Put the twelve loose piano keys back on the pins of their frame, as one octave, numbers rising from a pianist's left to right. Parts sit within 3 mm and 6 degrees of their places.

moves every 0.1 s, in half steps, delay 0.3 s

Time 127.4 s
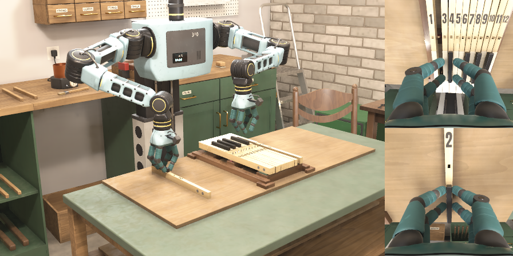C516 R472648644500600500422500437008t518488632i519513632m481513631r481488632e403565664 L543629689504600502422504437014t519515631i519485631m481485631r481515631e582568753

R499490502r500536475 L525488528492496499500m500493500
R498478504t500525485 L542484544487494499500
R500462504 L566478564482490496500
R500446504 L584474583477488497500
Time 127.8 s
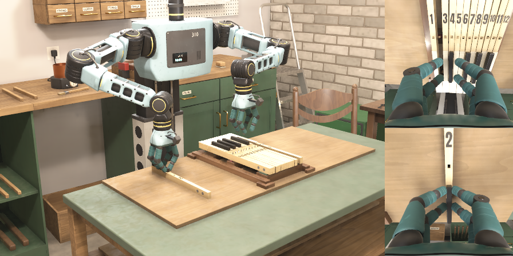C516 R472648644500600500422500437004t518491630i519511631m481511630r481491630e403565664 L544629690504600501423504437026t519521631i519479631m481479631r481521632e583568755

R504436506 L598472595472486494500
R511430509 L603476604471486496500
R527432518499500502500 L600482601471486496500
R545438531 L590490589476486496500
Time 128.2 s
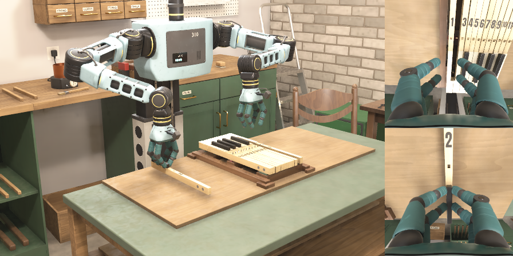C516 R472642644500600500422500437004t518491630i519511631m481511630r481491630e401563664 L556625700506599490426498433029t519523631i519477631m481477631r481523632e594566774

R570452546 L571496572481490498500
R592466560499500502500 L552500551487492499500
R611482570e602510457 L532500531492496499500
R621492577497500501500e620518461
